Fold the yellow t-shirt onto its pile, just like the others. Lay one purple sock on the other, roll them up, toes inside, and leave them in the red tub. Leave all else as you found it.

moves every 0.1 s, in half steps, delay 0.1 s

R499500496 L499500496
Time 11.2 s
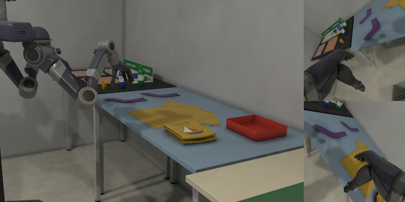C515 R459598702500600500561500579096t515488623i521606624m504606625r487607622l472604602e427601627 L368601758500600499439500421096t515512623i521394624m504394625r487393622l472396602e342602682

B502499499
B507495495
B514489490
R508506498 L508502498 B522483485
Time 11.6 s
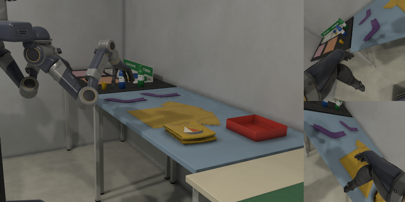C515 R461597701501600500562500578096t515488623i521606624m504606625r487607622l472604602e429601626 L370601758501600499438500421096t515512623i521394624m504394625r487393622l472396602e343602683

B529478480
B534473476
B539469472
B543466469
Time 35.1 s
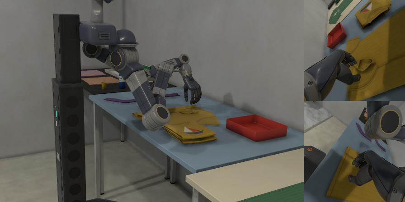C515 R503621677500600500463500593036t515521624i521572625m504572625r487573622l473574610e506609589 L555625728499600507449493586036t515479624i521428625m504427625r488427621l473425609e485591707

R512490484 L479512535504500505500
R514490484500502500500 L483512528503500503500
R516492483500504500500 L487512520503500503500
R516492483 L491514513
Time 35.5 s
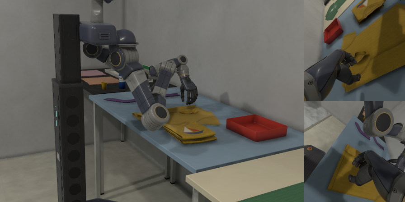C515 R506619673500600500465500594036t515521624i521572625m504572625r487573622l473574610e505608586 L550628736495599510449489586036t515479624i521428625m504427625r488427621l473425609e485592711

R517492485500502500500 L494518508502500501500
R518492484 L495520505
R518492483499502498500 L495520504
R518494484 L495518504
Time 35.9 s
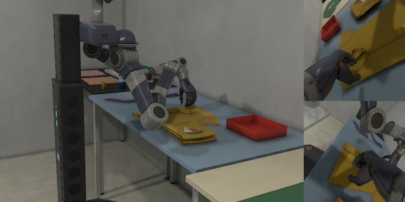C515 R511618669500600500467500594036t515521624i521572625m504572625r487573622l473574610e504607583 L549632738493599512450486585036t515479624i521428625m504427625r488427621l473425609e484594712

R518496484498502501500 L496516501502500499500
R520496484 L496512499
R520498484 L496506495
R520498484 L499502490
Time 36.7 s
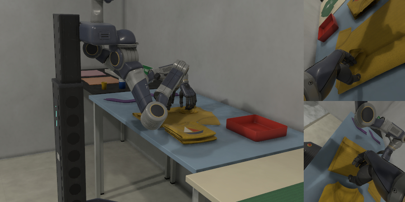C515 R521617662500600499468500595036t515521624i521572625m504572625r487573622l473574610e503604580 L549637734493599513450486585036t515479624i521428625m504427625r488427621l473425609e482596710

R524498489 L500500477
R524498489 L502500477
R524500491 L501500475
R524500491499500498500 L501498475
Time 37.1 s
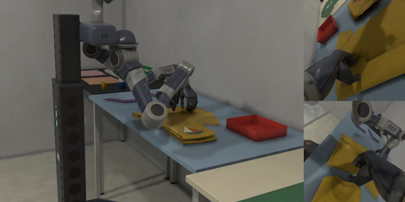C515 R527617659501600500468500595036t515521624i521572625m504572625r487573622l473574610e504603579 L550637729493599513450486585036t515479624i521428625m504428625r488427621l473425609e482596706

R524498491 L501498475
R527498492 L501500475
R527500492 L501500475
R525500493501500498500 L501500475
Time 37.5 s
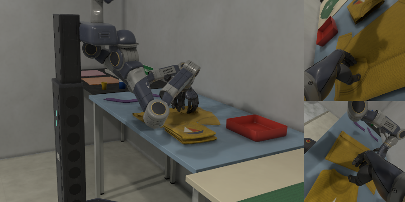C515 R533617657501600500468500595036t515521624i521572625m504572625r487573622l473574610e506601579 L551637723493599513450486585036t515479624i521428625m504428625r488427621l473425609e481597703

R523498494 L501498475
R524498495 L501498473
R524498495499500498500 L501498473
R524498495e512486497 L500500477
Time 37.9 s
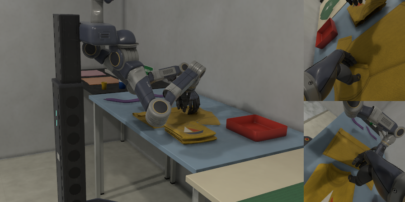C515 R539617656502600501468500595036t515521624i521572625m504572625r487573622l473574610e508600579 L552637717493599513450486585036t515479624i521428625m504428625r488427621l473425609e480597700

R522498496 L500500477
R520500498501500498500 L500498477
R520500498 L498498480
R518498499499500498500 L497498480
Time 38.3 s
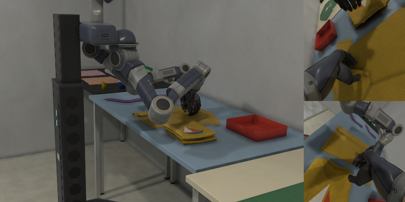C515 R545617655503600501468500595036t515521624i521572625m504572625r487573622l473574610e510598579 L552637712493599513450486585036t515479624i521428625m504428625r488427621l473425609e479598698

R516498500499500498500 L497496482
R516498498 L495490483498500499500
R514498498 L495484483
R512498499499500498500 L494476485495500497500
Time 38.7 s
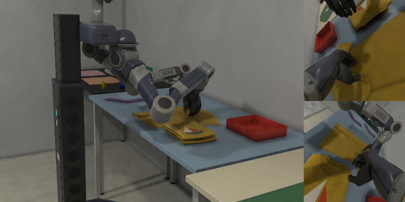C515 R550617654504600501468500595036t515521624i521572625m504572625r487573622l473574610e512597579 L552636707494599512450486585036t515479624i521428625m504428625r488427621l473425609e478598696

R510498499 L494470487495500495500e503492487
R510498499 L493466490495500495500e504490484
R508498500501500498500 L491468490493500498500
L494480493
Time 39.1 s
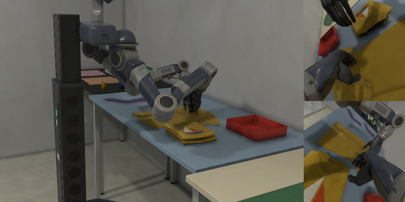C515 R553617654504600501468501595036t515521624i521572625m504572625r487573622l473574610e514596580 L551630704496600508449491586036t515479624i521428625m504428625r488427621l473425609e477597693

hold
R498500501
hold
hold
hold
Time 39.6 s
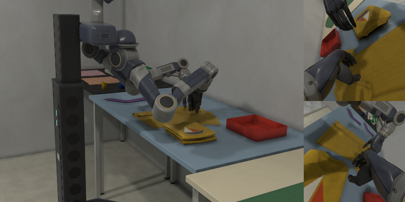C515 R554617654505600502468500595036t515521624i521572625m504572625r487573622l473574610e514596580 L551628703496600506449493586036t515479624i521428625m504428625r488427621l473425609e478596692

R501498504t500499500i500501500m500501500r500501500l500501500 L491496496
R507498509 L481494493498500499500
R509498510500498500500 L476494488
R511498511 L473494485498500499500
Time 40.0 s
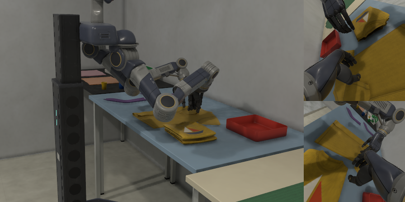C515 R555617655505600502468500595037t515520624i521573625m504573625r487573622l473575610e515595580 L549627702497600506449494586036t515479624i521428625m504428625r488427621l473425609e477597691

R513498511499498498500 L470492481
R516500512 L467492480498500499500
R516500514501498498500 L465492479497500497500
R517500518501496498500 L462492475496500499500
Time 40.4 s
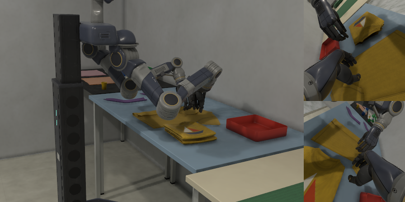C515 R559617657506600502466500594038t515520624i521573625m504573625r487574622l473575610e518594582 L543626697499600504449496586036t515479624i521428625m504428625r488427621l473425609e472601688

R519500517500496500500e522484512 L459492472496500499500
R522500519500496500500 L456494471
R522502519499496498500 L456496469498500499500e465514479
R522502521 L455496467e465512479
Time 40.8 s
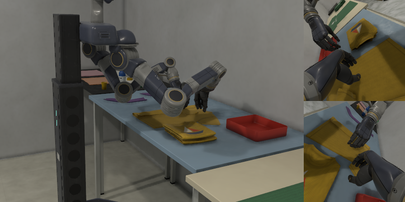C515 R564618661506600502463500593038t515520624i521573625m504573625r487574622l473575610e523591586 L534625691500600502449498586036t515479624i521428625m504428625r488427621l473425609e464605684

R522502521499498498500 L455498465e462516484
R523504523502496499500 L455498465e461516486
R523504525502496499500 L456500460e459516487
R524506527499496498500 L455502459e456516490
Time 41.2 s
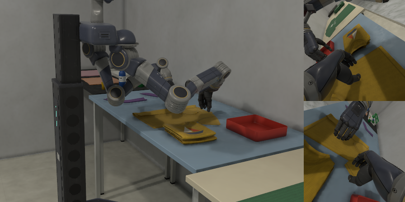C515 R570619666506600503461500592038t515520624i521573625m504573625r487574622l473575610e527589590 L524624683500600501449499586036t515479624i521428625m504428625r488427621l473425609e455609679

R522510527499496498500 L457504456498500501500e454516492
R522510527500496500500 L458506456e455516494
R522512527500496500500 L461506457e458516497
R520514528499496498500 L464506460e461514501
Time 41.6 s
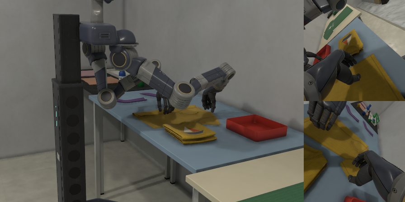C515 R575621672506600503458500591038t515520624i521573625m504573625r487574622l473575610e532586597 L515625673500600500449500586036t515479624i521428625m504428625r488427621l473425609e444613677

R517516524499496498500 L467508465e463512502
R516516520 L471512471
R514516519 L475512478
R513516515 L479516483e477516521
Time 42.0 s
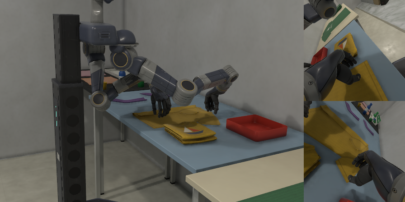C515 R580625677506600503456500590038t515520624i521573625m504573625r487574622l473575610e535585604 L509628665500600500449500586036t515479624i521428625m504428625r488427621l473425609e435616678

R510516512500498500500 L483520484e481520535
R507516510 L484524488e482522540
R507518509 L487524491e485518535
R505520509 L490520494e489514528
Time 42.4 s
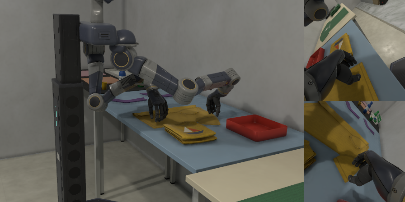C515 R583629680506600503455500589038t515520624i521573625m504573625r487574622l473575610e536584608 L505633662500600501449499586036t515479624i521428625m504428625r488427621l473425609e430620685

R502518506 L493510498
R501516504
R501514504
R501510504
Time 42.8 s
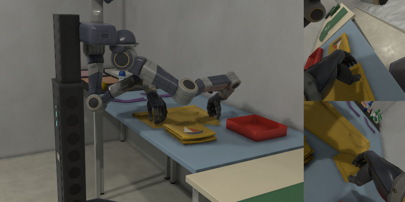C515 R584634681506600503455500589038t515520624i521573625m504573625r487574622l473575610e536585610 L505635661500600500449500586036t515479624i521428625m504428625r488427621l473425609e429622689

R499506502
hold
hold
hold
hold
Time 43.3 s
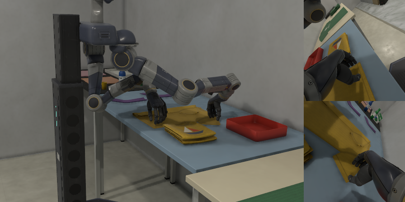C515 R584635681506600503455500589038t515520624i521573625m504573625r487574622l473575610e536586611 L505635661500600500449500586036t515479624i521428625m504428625r488427621l473425609e429622689

R499500498 L498502501
R499502496 L498506501e501504512
R499504496 L499508502e501506518
R499508496 L499510502e500506516
R498510499 L498510501e499506517
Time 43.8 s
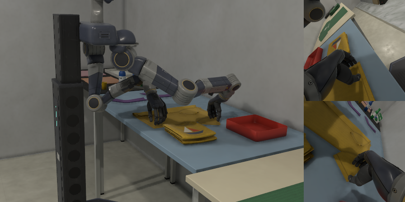C515 R584636680506600503455500589038t515520624i521573625m504573625r487574622l473575610e536586611 L505636662500600501449500586036t515479624i521428625m504428625r488427621l473425609e429623691

R498510499 L496512501e499506517
R498510499 L496510501e498504515
R498510501 L498510501e499504513
R498508501 L498508501
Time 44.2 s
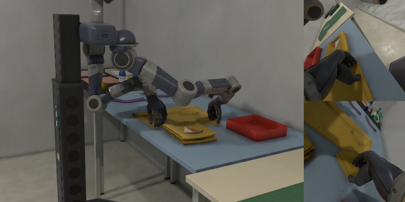C515 R584638680506600503455500589038t515520624i521573625m504573625r487574622l473575610e536587611 L505639662500600500449500586036t515479624i521428625m504428625r488427621l473425609e428624695

R496506501 L498506501
L498504501
Li500499500
hold
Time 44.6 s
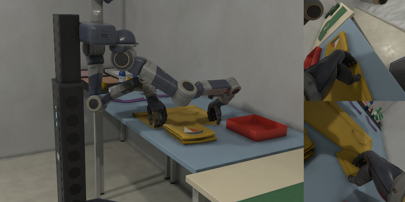C515 R584640680506600503455500589038t515520624i521573625m504573625r487574622l473575610e535587612 L505639662500600500449500586036t515479624i521428625m504428625r488427621l473425609e428624696

hold
R497502503t500505500i500496500m500495500r500495500l500496500 L497504503t500495500i500504500m500505500r500504500l500505500
R495502505 L495504505
R494502508m500495500r500495500 L494504508i500505500r500504500l500505500
R494502508t501504500i500496500m500495500r500494500l500496500 L494504508t500495500i500505500m500505500r500504500l500505500
R494502508t501504500m500495500r500495500l500495500 L496504507t500496500i500505500m500505500r500504500l500505500
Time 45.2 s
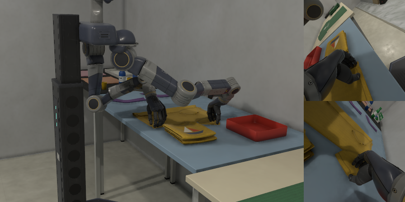C515 R584640681506600503455500589030t514524624i521569625m504568625r487569622l473572610e535587612 L504639662500600500449500586028t515475624i521432625m504432625r488431621l472430609e427625697

Ri500497500m500495500r500494500 L496504507t500496500i500505500r500504500l500505500
R493502506t500504500i500497501m500495500r500494500l500494500 L494504508t500496500i500505500m500505500r500504500l500505500
R494502508t500504500m500495500r500494500l500494500 L494504508t500496500i500505500m500505500r500504500l500505500
R494502508t500504500i500497500m500495500r500494500l500494500 L494504508t500497500i500505500m500505500r500504500l500505500
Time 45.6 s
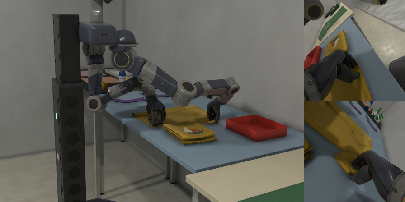C515 R583640682506600503455500589021t515527624i521565625m504563625r487562622l473566610e535588612 L504639663500600500449500586018t515470624i521438625m504437625r488436621l472436609e427625698

R494502508t500504500i500496500m500495500r500494500l500494500 L496504507t500496500i500505500m500505500r500504500l500505500
R493502506t500504500i500496500m500495500r500494500l500494500 L496504507t500497500i500505500m500505500r500504500l500505500
R495502505t500505500m500495500r500494500l500494500 L494504508t500497500i500505500m500505500r500504500l500505500
Rt501505500i500496500m500495500r500494500l500494500 Lt500496500i500506500m500505500r500504500l500505500
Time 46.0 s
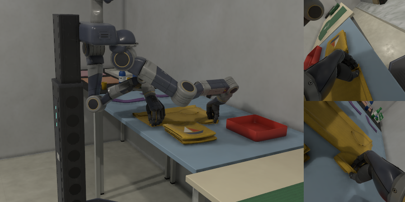C515 R582640684506600503455500589011t514531624i521559625m504556625r487555622l472558610e535588613 L503639664500600500449500586007t515466624i521443626m504444625r488441621l472442609e427625699

Rt501505500i500496500m500495500r500494500l500494499 Li500506500m500505500r500504500l501505500
Rt500505500m500494500l500494499 Lt500496500i500507499m500506500r500505500l501505500
Rt500505500i500496500m500494500 Lt500494500i500506498m500506499r500505500l501505500
Rt500506500i500496500 Lm500505499r500505500l500503500
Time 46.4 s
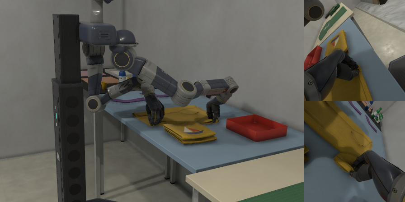C515 R582640684506600503455500589002t515536625i521555625m504551626r487548622l472551609e535588613 L503639665500600500449500586001t515464625i521448626m504448626r488446621l472448609e426625699

Rt500507500i500495500 Lt501486496i499509497m501504498r500506500
Rt500503499i500494499 Lt503474489i498516493m501508496
R498504501i500493498 Lt505465482i497522490m501511494
Rt501518494i500492497m501494497
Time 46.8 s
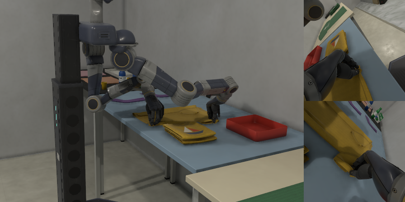C515 R582639684506600503455500589000t515537626i521552626m503549627r487547622l472549609e535588613 L503639665500600500449500586000t514463625i521449626m504450626r488452622l472451609e426625699

Rt503530488i499487494m501491495
Rt505540481i498483491m502489493 Lt505466483
hold
R498502499t504536482i497481491m503490494
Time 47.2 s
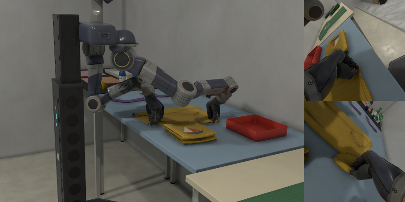C515 R582639684506600503455500589000t516539625i522552626m502548626r487547622l472549609e535588613 L503639665500600500449500586000t514462625i521451625m502451626r488453622l472451609e426625699

R496496501 L497502503
R497490503 L497498503
R495482504 L497494503
R493476506 L496492501
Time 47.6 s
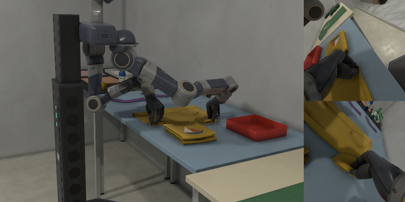C515 R582639684506600503455500589000t517540625i523553626m504548626r487547622l472549609e535588613 L503639665500600500449500586000t514462625i521451625m502451626r488453622l472451609e426625699

R494474508 L494490502
R493472510e506486498 L495488504
R490470515e506486500 L497488505
R488470518e505488503 L495490505498500499500
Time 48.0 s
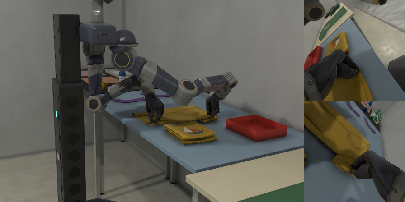C515 R581633686506600503455500589000t517540625i523553626m504548626r487547622l472549609e536586612 L502637666500600500449500586000t513459624i521454624m502450626r488453622l472451609e427625698

R486466523 L495490505495500497500
R484466525 L493490506495500495500
R481468530 L492490508495500495500
R478468533 L492490508493500496500
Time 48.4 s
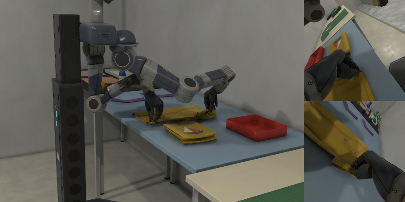C515 R579626691506600503455500589000t517540625i523553626m504548626r487547622l472549609e538583613 L502635667502600498449503586000t513459624i521454624m501450626r488453622l472451609e426625699

R475470538 L493492512493500496500
R474472542 L491494513493500498500
R472474549 L489494513495500497500
R471478552e506488528 L490494515495500495500
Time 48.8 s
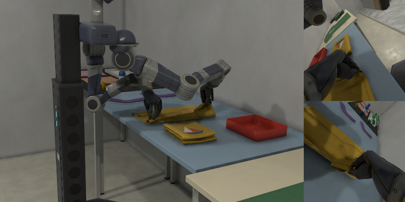C515 R574620699506600503455501589000t517540625i523553626m504548626r487547622l472549609e539582617 L501633669505600492449509586000t513459624i521454624m501450626r488453622l472451609e424626703

R469486552e506488528 L490496515493500496500
R469494552499500498500 L490500515493500498500
R468504550497500497500 L491502513493500498500
R470510550495498495500 L491502513495500495500
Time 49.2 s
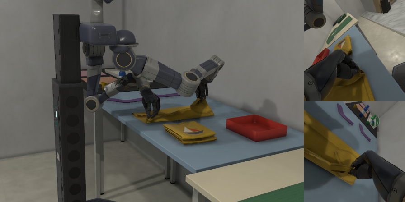C515 R568617711507600502455501589000t517540625i523553626m504548626r487547622l472549609e540579624 L499632672507599488449514585000t513459624i521454624m501450626r488453622l472451609e421627708

R472514547493498496500 L491502511495500495500
R475514544490498494500 L493502510493500496500
R478516539490498494500 L493502510
R479520535493498496500 L493504510495500497500
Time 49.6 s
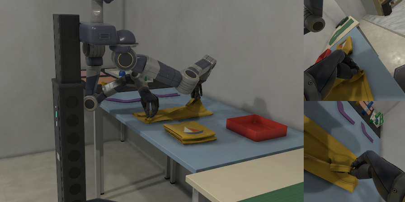C515 R562620721510599496454508588000t517540625i523553626m504548626r487547622l472549609e540578633 L498633674511598483450520584000t513459624i521454624m501450626r488453622l472451609e417627715

R481524528493498496500 L494506508495500497500
R482524526493498496500e495492533 L494506508
R486524523495500495500 L493506506498500499500
R487522520495500495500 L493504506495500497500
